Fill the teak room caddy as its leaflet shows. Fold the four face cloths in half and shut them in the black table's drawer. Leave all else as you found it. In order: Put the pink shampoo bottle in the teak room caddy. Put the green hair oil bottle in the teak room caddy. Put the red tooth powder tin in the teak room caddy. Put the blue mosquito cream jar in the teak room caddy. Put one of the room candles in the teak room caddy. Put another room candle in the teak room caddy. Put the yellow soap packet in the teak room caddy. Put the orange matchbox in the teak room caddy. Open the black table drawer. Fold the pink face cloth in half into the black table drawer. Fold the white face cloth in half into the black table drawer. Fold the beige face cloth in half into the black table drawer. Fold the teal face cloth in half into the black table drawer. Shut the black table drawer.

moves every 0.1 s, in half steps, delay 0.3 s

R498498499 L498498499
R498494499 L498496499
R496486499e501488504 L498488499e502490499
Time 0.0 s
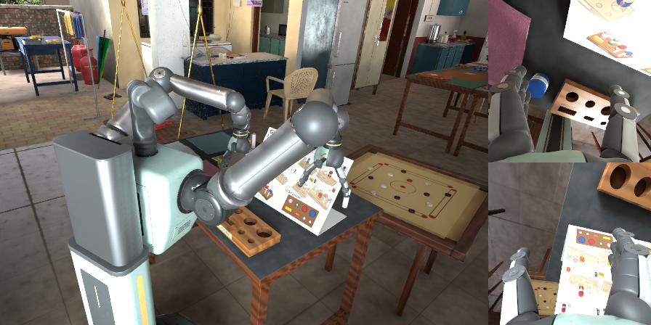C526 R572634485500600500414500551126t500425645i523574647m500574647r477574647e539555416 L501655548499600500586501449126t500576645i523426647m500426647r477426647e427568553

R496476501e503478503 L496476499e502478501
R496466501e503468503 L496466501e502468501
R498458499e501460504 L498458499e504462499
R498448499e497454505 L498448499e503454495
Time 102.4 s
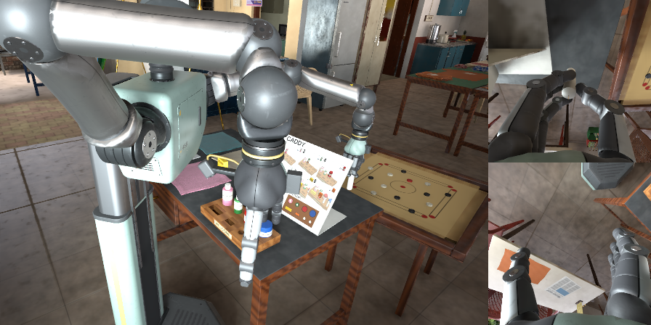C526 R509584354500600500521500598126t500425645i523574647m500574647r477574647e433506363 L614643539500600500579500561017t500518644i523500645m500483647r477500645e544554559

L498412507r500501500e490446470
L491408504502500499500e486444471
L479408497t500493498i500501500e478440481
L464402491m500510497e469430492
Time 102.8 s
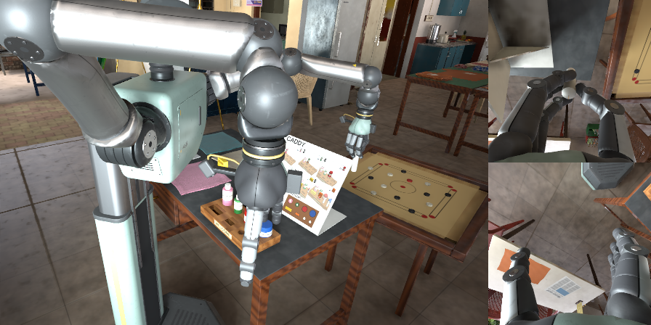C526 R509584354500600500521500598126t500425645i523574647m500574647r477574647e433506363 L616623541500600500579500561017t500518644i523501645m500483647r477500645e542543555

L451408488e461428500
L444420484r500501499e456436507
L438440477e457448517
L437468473e463464526
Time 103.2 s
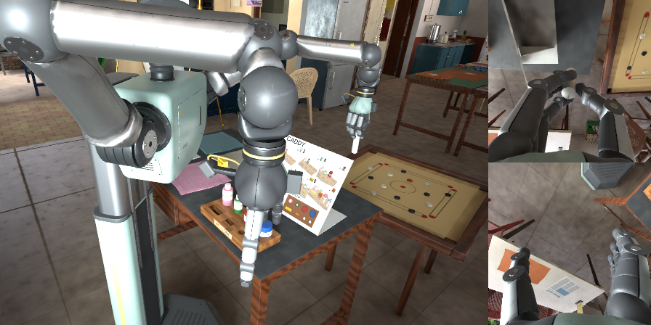C526 R509584354500600500521500598126t500425645i523574647m500574647r477574647e433506363 L611605539501600500579499561017t500517644i523501645m500483647r477501645e537531554

L436488467e469478533
L429500459e474486534
L425502449i500501499m500511496e470480526
L419500443e472480520
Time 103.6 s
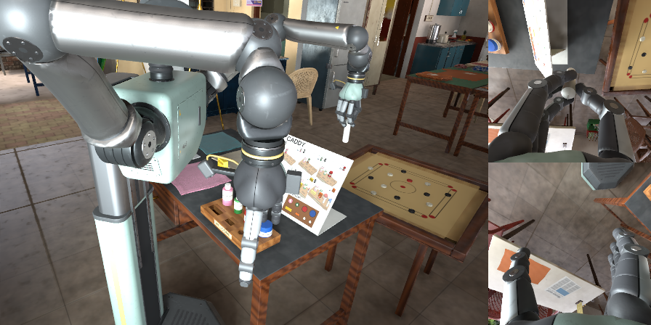C526 R509584354500600500521500598126t500425645i523574647m500574647r477574647e433506363 L597594534501600501579499561017t500517644i523502645m500483647r477502644e527519560

L418500441498500501500e479488516
L426504445
L431510450
L435518451
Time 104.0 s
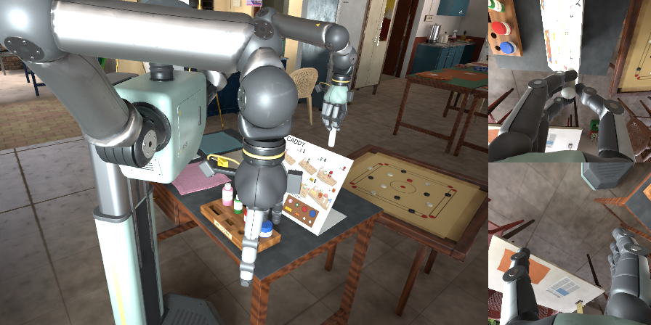C526 R509584354500600500521500598126t500425645i523574647m500574647r477574647e433506363 L579595521501600501579499561017t500517644i523503644m500483647r477502644e519514567

L436528453
L438534452
L438542452e514508490
L440550452
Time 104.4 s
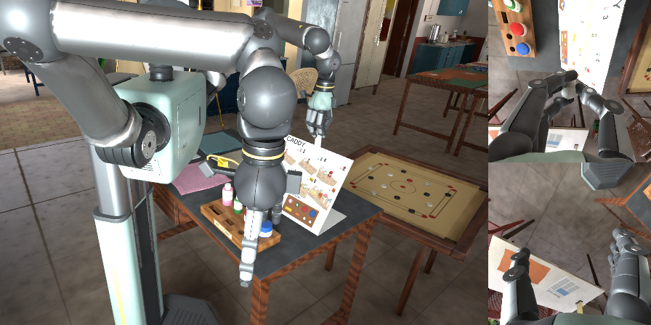C526 R509584354500600500521500598126t500425645i523574647m500574647r477574647e433506363 L565599510501600501579499561017t500517644i523503644m500483647r477502644e519515569

L440554454
L440558454
L443560455
L443562455
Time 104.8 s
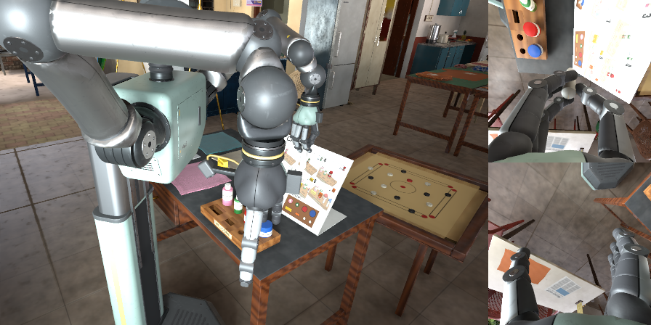C526 R509584354500600500521500598126t500425645i523574647m500574647r477574647e433506363 L552610499501600501579499561017t500517644i523503644m500483647r477502644e523517566

L443560455
L441562455
L441558455
L439554456
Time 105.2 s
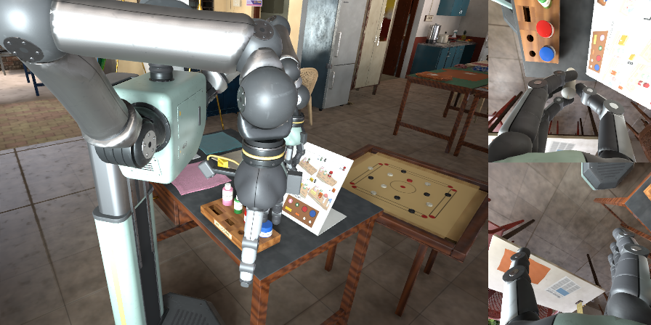C526 R509584354500600500521500598126t500425645i523574647m500574647r477574647e433506363 L539623489500600501579499561017t500517644i523503644m500483647r477502644e530522557

L436552453
L432550452
L434550451
L442554459
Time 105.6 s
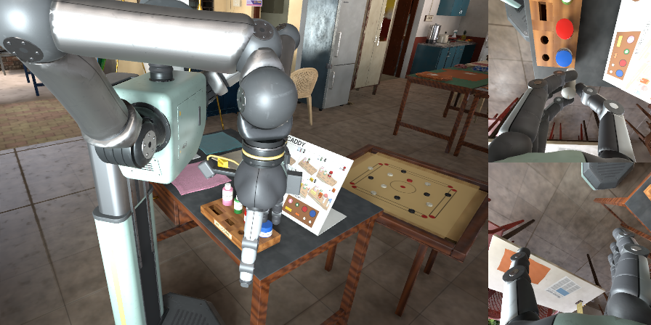C526 R509584354500600500521500598126t500425645i523574647m500574647r477574647e433506363 L526636478501600501579499561017t500517644i523503644m500483647r477502644e537527542

L457558470e513538432
L475560484e512540451
L490554494e513540470
L496546501e512536482
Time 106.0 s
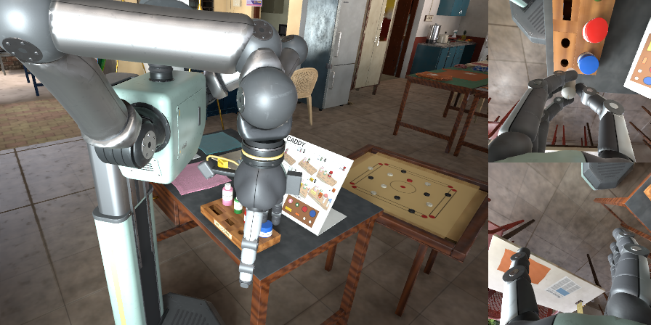C526 R509585353500600500521500598126t500425645i523574647m500574647r477574647e433506363 L515646469500600501579499561017t500517644i523503644m500483647r477502644e540533528

L499530502m500512496e508524490
L499512502e503510497
L497502503
hold
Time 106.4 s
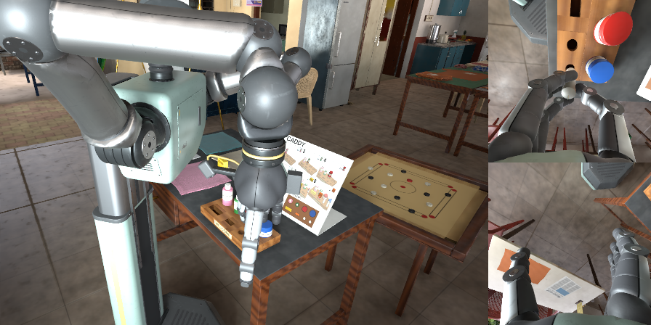C526 R509584354500600500521500598126t500425645i523574647m500574647r477574647e433506363 L513658468500600501579499561017t500517644i523503644m500483647r477502644e542541520

hold
hold
L498502501
L498506501
L498508501
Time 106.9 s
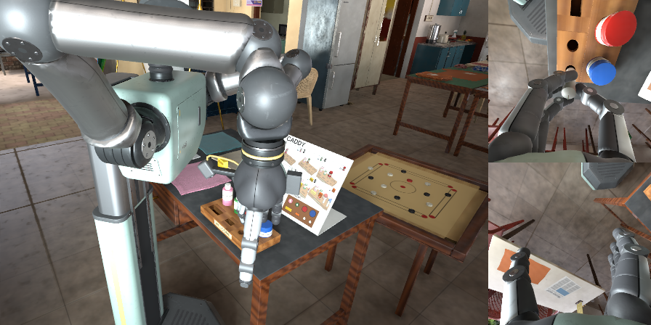C526 R509584354500600500521500598126t500425645i523574647m500574647r477574647e433506363 L513659468500600500579499561017t500517644i523503644m500483647r477502644e543543519

L499508502
L499508502
L499506502
L499508502
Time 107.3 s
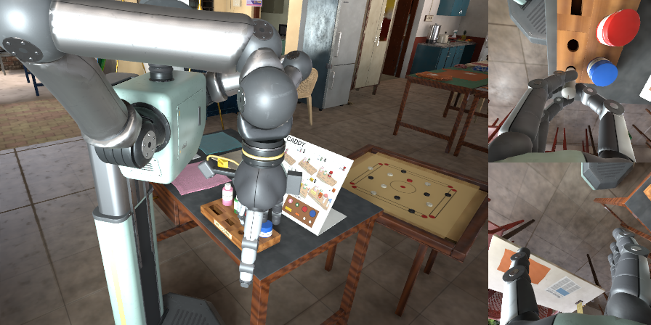C526 R509584354500600500521500598126t500425645i523574647m500574647r477574647e433506363 L513660468500600501579499561017t500517644i523503644m500483647r477502644e543544519

L499508502
L499508502
L499508502
L499508502
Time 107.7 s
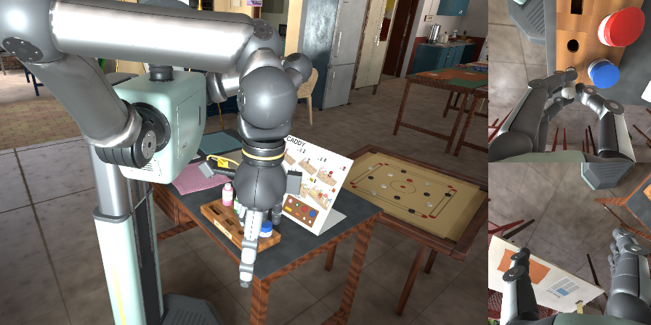C526 R509584354500600500521500598126t500425645i523574647m500574647r477574647e433506363 L512662468500600500579499561017t500517644i523503644m500483647r477502644e543545518

L499506502
L499506502
L499508502
L499508502
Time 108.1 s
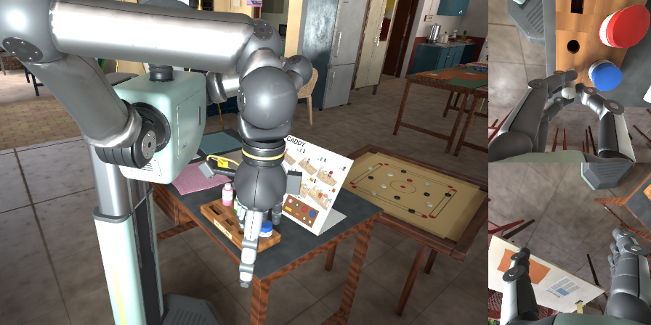C526 R509584354500600500521500598126t500425645i523574647m500574647r477574647e433506363 L513664468500600500579499561017t500517644i523503644m500483647r477502644e544547517

L499508502
L499508502
L499498502
hold
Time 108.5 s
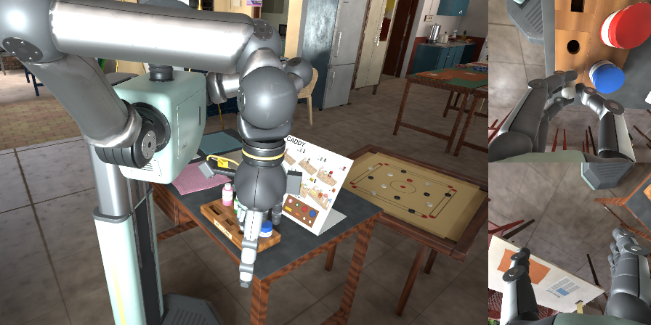C526 R509584354500600500521500598126t500425645i523574647m500574647r477574647e433506363 L513666468500600500579499561016t500517644i523503644m500483647r477502644e544549517

hold
hold
hold
hold
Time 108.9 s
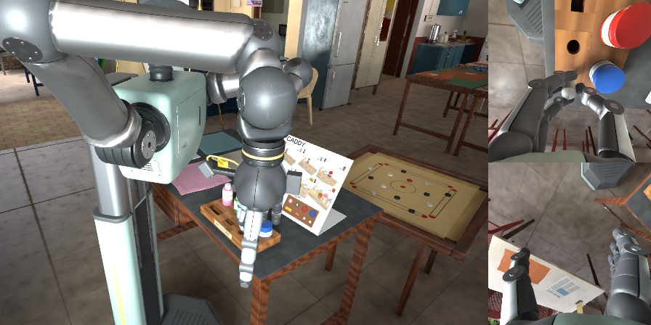C526 R509585354500600500521500598126t500425645i523574647m500574647r477574647e433506363 L513666468500600500579499561016t500518645i523503644m500483647r477502644e544549517

Lt500495499m500509497
Lt500499500m500503499
Lt500501500m500499500
Li500499500r500499500
Lt500501500i500498500m500499500r500498500
Lm500499500
Lt500504499i500496500m500497499r500496500
Lt500507499i500489501m500494499r500489501
Lt500510500i500483502m500492500r500483502
Lt500511500i500477502m500491500r500479502
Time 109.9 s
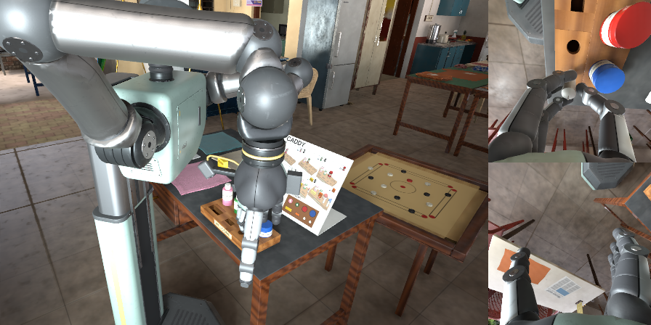C526 R509584354500600500521500598126t500425645i523574647m500574647r477574647e433506363 L513666468500600500579499561021t500520645i523501644m500481647r477500644e544549517

Li500481502m500494500r500482502
Lt500504501m500498500
Lt500500501m500501499r500494500
Lt500498500m500502500
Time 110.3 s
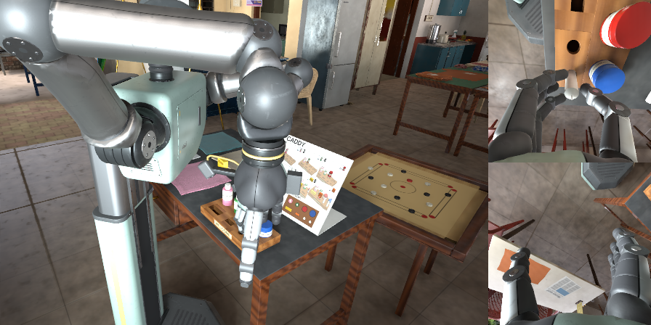C526 R509584354500600500521500598126t500425645i523574647m500574647r477574647e433506363 L513666468500600500579499561039t500530645i523482646m500472647r477482646e544549517

Lt500497500
hold
hold
L499482502
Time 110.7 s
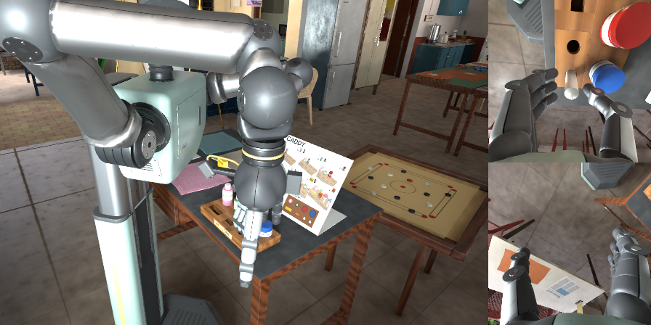C526 R509584354500600500521500598126t500425645i523574647m500574647r477574647e433506363 L513666468500600500579499561039t500530645i523473647m500473647r477473646e544549517

L499466502
L499452502
L499444502
L499440504
L502444508
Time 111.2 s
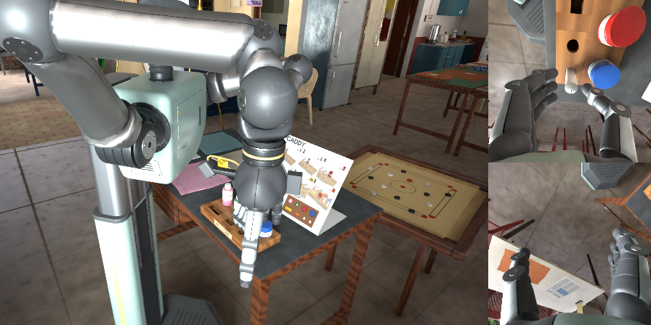C526 R509584354500600500521500598126t500425645i523574647m500574647r477574647e433506363 L513660468501600500579499561038t500529645i523473647m500473647r477473646e543544519

L508450514e488462532
L511454520e489464536
L511464518e492476531
L508476514e496486524
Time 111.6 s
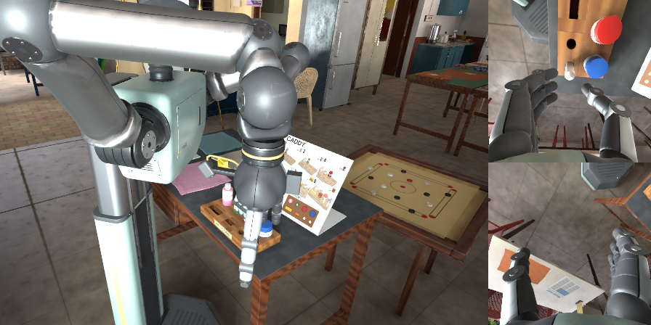C526 R509585354500600500521500598126t500425645i523574647m500574647r477574647e433506363 L514648469501600500579499561038t500529645i523473647m500473647r477473646e541536525

L504488509e497494513
Le499496502
hold
hold
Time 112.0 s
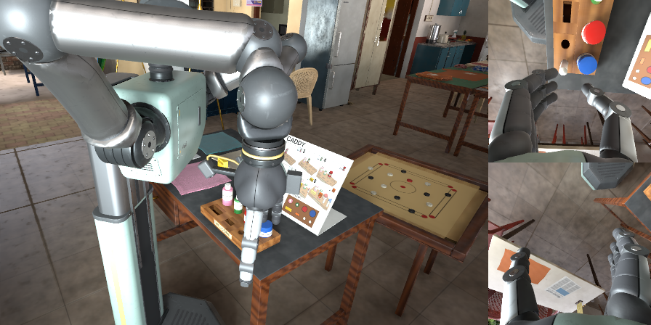C526 R509584354500600500521500598126t500425645i523574647m500574647r477574647e433506363 L516642472500600500579499561038t500529645i523473647m500473647r477473646e539532531

hold
hold
B498502504
B493507517
B486515534
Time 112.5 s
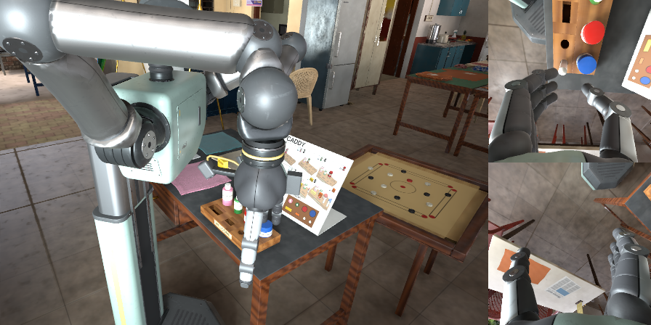C526 R509585354500600500521500598126t500425645i523574647m500574647r477574647e433506363 L516642472500600500579499561038t500529645i523473647m500473647r477473646e539531531

B480522549
B475526560
B472527565
B473527563
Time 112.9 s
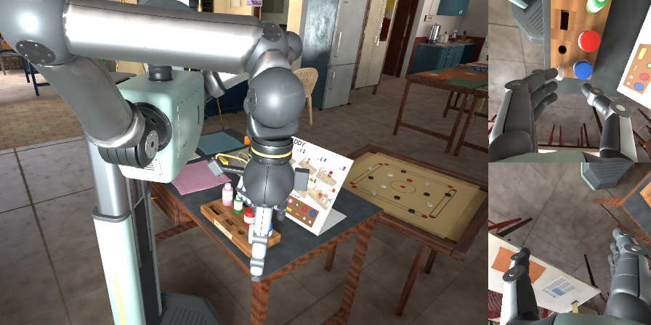C526 R514585360500600501516499599126t500425645i523574647m500574647r477574647e437506366 L514642478500600501576499565038t500529645i523473647m500473647r477473646e534531540

B477524555
B482518543
B489510527
hold
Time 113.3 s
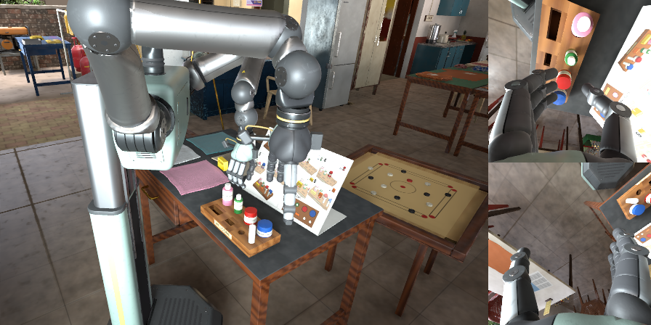C526 R525584394500600500497500600126t500425645i523574647m500574647r477574647e449506383 L504642510500600500562500578038t500529645i523473647m500473647r477473646e513531571

hold
hold
hold
hold
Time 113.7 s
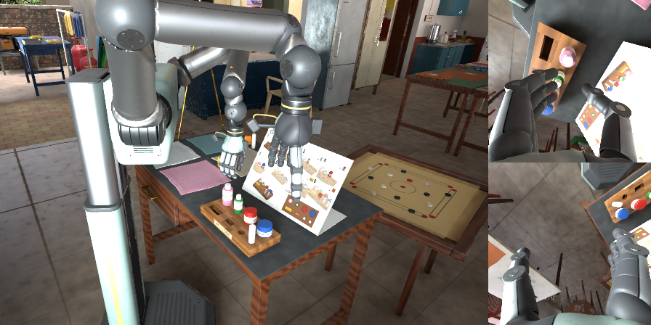C526 R528584408500600500488500599126t500425645i523574647m500574647r477574647e454506391 L497642522500600500555500583038t500529645i523473647m500473647r477473646e500531584

hold
hold
hold
hold
